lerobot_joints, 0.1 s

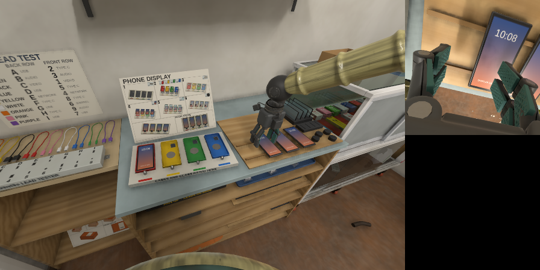R joints 146 36 25 116 -56 -54 25, 655 -258 925, 1 0 -100, 32 -95 0, 73. Torso joints 532. Base. Camera 135 -1 1390, 76 1 -65, 1 -100 0
{"j1.pos": 145.6, "j2.pos": 35.8, "j3.pos": 24.6, "j4.pos": 116.4, "j5.pos": -55.9, "j6.pos": -54.3, "j7.pos": 25.1, "grip.pos": 65, "t1.pos": 532.4, "forward.pos": 0.0, "left.pos": 0.0, "turn_left.pos": 0.0}

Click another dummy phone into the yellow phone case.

{"j1.pos": 145.3, "j2.pos": 37.8, "j3.pos": 22.2, "j4.pos": 115.6, "j5.pos": -57.8, "j6.pos": -54.2, "j7.pos": 22.8, "grip.pos": 65, "t1.pos": 532.6, "forward.pos": -0.2, "left.pos": 0.0, "turn_left.pos": 0.0}
